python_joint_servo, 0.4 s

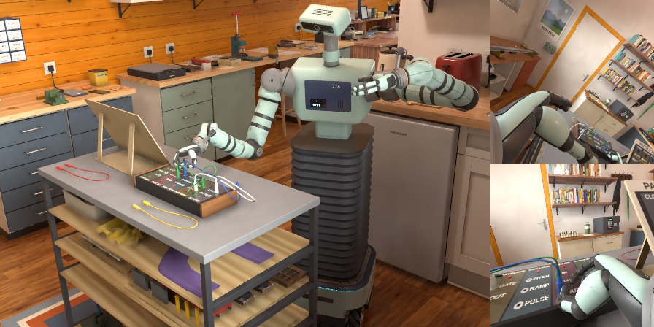R joints 28 13 26 104 26 -67 75, 604 -406 65, 73 32 -60, 50 -86 15, 4, tips 21 27 90, 15 49 92, 6 38 53. L joints 56 80 -16 108 128 -47 84, 515 186 380, -3 -98 -18, -99 1 13, 81, tips 13 10 103, 18 -89 104, 3 -89 105. Torso joints 190. Base. Camera 2167 454 748, -87 -35 -35, -36 93 -4
right.servo_j([0.484, 0.225, 0.462, 1.818, 0.446, -1.176, 1.318])
right.gripper.move(0.004)
right.move_thumb(0.021, 0.027, 0.090)
right.move_index(0.015, 0.049, 0.092)
right.move_middle(0.006, 0.038, 0.053)
left.servo_j([0.980, 1.400, -0.286, 1.893, 2.234, -0.825, 1.472])
left.gripper.move(0.081)
left.move_thumb(0.013, 0.010, 0.103)
left.move_index(0.018, -0.089, 0.104)
left.move_middle(0.003, -0.089, 0.105)
torso.move(0.190)
base.move(0.000, 0.000, 0.000)

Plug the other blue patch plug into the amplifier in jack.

right.servo_j([0.571, 0.317, 0.601, 2.037, 0.831, -1.842, 1.514])
right.gripper.move(0.012)
right.move_thumb(0.015, 0.022, 0.091)
right.move_index(0.014, 0.057, 0.091)
right.move_middle(0.006, 0.036, 0.061)
left.servo_j([0.979, 1.399, -0.286, 1.892, 2.234, -0.825, 1.470])
